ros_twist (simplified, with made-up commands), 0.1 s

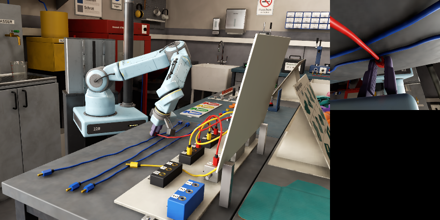R 472 114 16, -42 -13 -90, 32 -95 -1, 15. Camera 1506 -349 393, -87 43 -24, 43 90 4

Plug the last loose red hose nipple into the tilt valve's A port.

twist: {linear: {x: 0.037, y: 0.014, z: 0.150}, angular: {x: 0.01, y: -0.09, z: 0.09}}
gripper: {position: 0.000}
